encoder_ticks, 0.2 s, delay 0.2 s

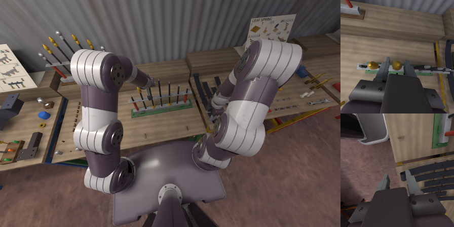R joints 30 3 33 122 -1 22 -119, 289 -322 275, -1 0 -100, 100 -2 -1, 46. L joints -23 35 -1 112 62 -13 -49, 565 23 338, 65 -6 -76, -10 -99 0, 41. Torso joints 768. Base. Camera 7 -14 906, 48 -9 -87, -19 -98 0
2390,2088,2418,3436,2042,2303,699,46,1787,2447,2038,3323,2758,1903,1493,41,768,0,0,2048

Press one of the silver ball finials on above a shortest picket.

2390,2087,2418,3437,2042,2302,698,46,1782,2402,2022,3374,2802,1908,1447,41,768,0,0,2048
